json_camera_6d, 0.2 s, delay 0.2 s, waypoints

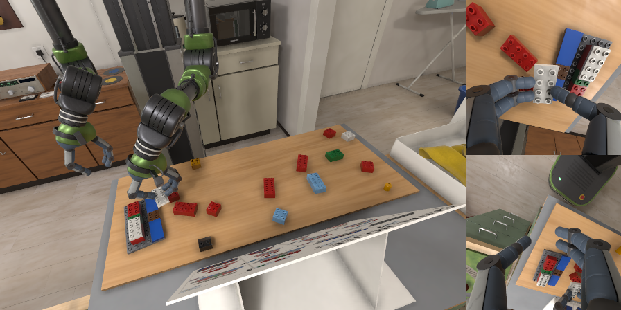R -402 32 675, 9 76 65, 69 -51 51, 37, tips 0 -28 146, 12 26 146, -12 27 147. L -198 110 624, 7 76 64, -85 38 -36, 21, tips 0 19 129, 12 -19 130, -12 -19 131. Camera 547, -9 -76 -64
{"right": {"position": [-0.402, 0.032, 0.675], "rotation": [-0.716, -0.404, 0.569, 0.692, -0.513, 0.508], "gripper": 0.037, "thumb": [0.000, -0.028, 0.146], "index": [0.012, 0.026, 0.146], "middle": [-0.012, 0.027, 0.147]}, "left": {"position": [-0.198, 0.110, 0.624], "rotation": [0.517, 0.525, -0.676, -0.853, 0.378, -0.359], "gripper": 0.021, "thumb": [0.000, 0.019, 0.129], "index": [0.012, -0.019, 0.130], "middle": [-0.012, -0.019, 0.131]}}

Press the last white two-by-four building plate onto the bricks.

{"right": {"position": [-0.402, 0.033, 0.675], "rotation": [-0.716, -0.404, 0.569, 0.692, -0.513, 0.507], "gripper": 0.037, "thumb": [0.000, -0.027, 0.145], "index": [0.012, 0.026, 0.147], "middle": [-0.012, 0.027, 0.147]}, "left": {"position": [-0.280, 0.134, 0.631], "rotation": [0.432, 0.555, -0.711, -0.900, 0.314, -0.302], "gripper": 0.006, "thumb": [0.000, 0.014, 0.126], "index": [0.012, -0.015, 0.129], "middle": [-0.012, -0.015, 0.129]}}
